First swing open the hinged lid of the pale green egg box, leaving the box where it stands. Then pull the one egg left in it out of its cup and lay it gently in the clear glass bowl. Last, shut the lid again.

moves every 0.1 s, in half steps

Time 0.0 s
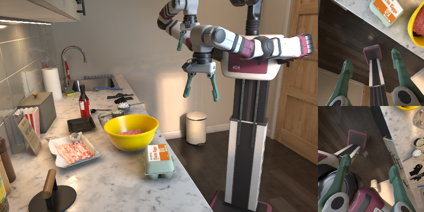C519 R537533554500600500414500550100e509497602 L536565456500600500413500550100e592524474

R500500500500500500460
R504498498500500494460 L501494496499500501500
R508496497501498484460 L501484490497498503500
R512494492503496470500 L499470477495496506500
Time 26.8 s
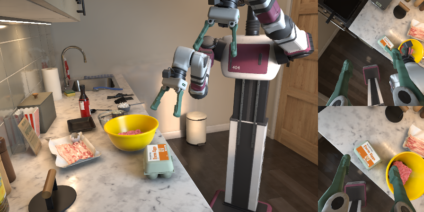C519 R501577453464587465430500572100e542571510 L541522433472592473410485542100e603506466

hold
hold
hold
hold
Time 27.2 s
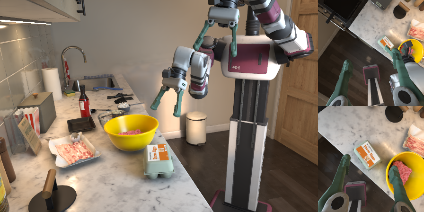C519 R501577453464586465430500572100e542571510 L541522434472592473410485542100e603506466

done
